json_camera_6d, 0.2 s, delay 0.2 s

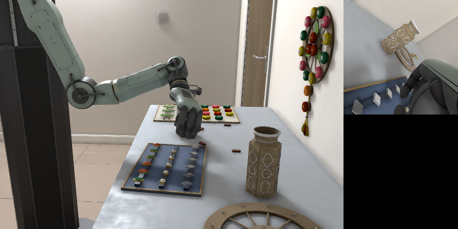R 41 78 1018, -20 98 -2, 42 7 -91, 6, tips 22 38 129, 24 75 131, 8 52 90, -13 48 80. Camera 431, 1 -96 -29
{"arm": {"position": [0.041, 0.078, 1.018], "rotation": [0.887, 0.189, 0.421, 0.416, 0.069, -0.907], "gripper": 0.006, "thumb": [0.022, 0.038, 0.129], "index": [0.024, 0.075, 0.131], "middle": [0.008, 0.052, 0.090], "ring": [-0.013, 0.048, 0.080]}}

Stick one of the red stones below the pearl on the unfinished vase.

{"arm": {"position": [0.002, 0.080, 1.046], "rotation": [0.977, 0.014, 0.214, 0.211, 0.121, -0.970], "gripper": 0.007, "thumb": [0.022, 0.038, 0.129], "index": [0.023, 0.075, 0.131], "middle": [0.008, 0.052, 0.090], "ring": [-0.013, 0.048, 0.079]}}
